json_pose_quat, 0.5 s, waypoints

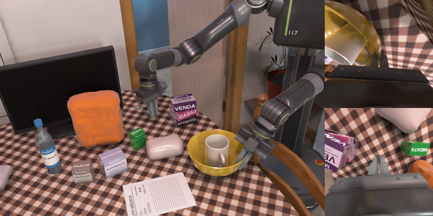R 573 -512 88, 3 9 -100, 94 -33 0, 9. L 703 -139 52, 33 -37 -87, 25 92 -30, 4. Camera 1444 -18 761, -74 -39 -55, -42 90 -6
{"right": {"position": [0.573, -0.512, 0.088], "rotation": [0.025, -0.814, -0.579, -0.039], "gripper": 0.009}, "left": {"position": [0.703, -0.139, 0.052], "rotation": [0.188, 0.099, 0.962, -0.173], "gripper": 0.004}}

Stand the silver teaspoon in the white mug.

{"right": {"position": [0.617, -0.387, 0.176], "rotation": [0.197, -0.762, -0.560, -0.258], "gripper": 0.000}, "left": {"rotation": [0.187, 0.097, 0.962, -0.173], "gripper": 0.000}}
